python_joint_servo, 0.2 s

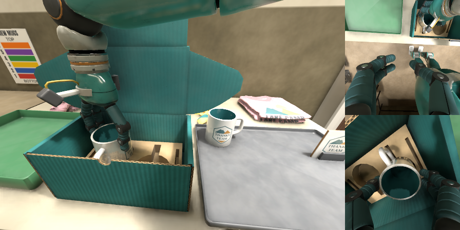R joints 95 -1 -75 55 83 -84 12, 428 179 90, -1 2 -100, 47 88 1, 79, tips 0 -52 145, 12 44 147, -12 43 146. L joints 71 97 -27 129 -60 105 -31, 288 310 348, 1 0 -100, 0 -100 0, 29, tips 0 24 145, 12 -23 146, -12 -23 146. Torso joints 478. Base. Head 6 29. Camera 198 9 279, 87 9 -48, 10 -100 0
right.servo_j([1.655, -0.025, -1.310, 0.951, 1.442, -1.460, 0.217])
right.gripper.move(0.079)
right.move_thumb(0.000, -0.052, 0.145)
right.move_index(0.012, 0.044, 0.147)
right.move_middle(-0.012, 0.043, 0.146)
left.servo_j([1.244, 1.696, -0.471, 2.258, -1.040, 1.841, -0.538])
left.gripper.move(0.029)
left.move_thumb(0.000, 0.024, 0.145)
left.move_index(0.012, -0.023, 0.146)
left.move_middle(-0.012, -0.023, 0.146)
torso.move(0.478)
base.move(0.000, 0.000, 0.000)
head.move(0.098, 0.498)

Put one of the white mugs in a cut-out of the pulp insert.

right.servo_j([1.656, -0.025, -1.310, 0.953, 1.442, -1.461, 0.218])
right.gripper.move(0.088)
right.move_thumb(0.000, -0.055, 0.145)
right.move_index(0.012, 0.050, 0.147)
right.move_middle(-0.012, 0.050, 0.146)
left.servo_j([1.243, 1.698, -0.470, 2.258, -1.040, 1.840, -0.539])
left.gripper.move(0.030)
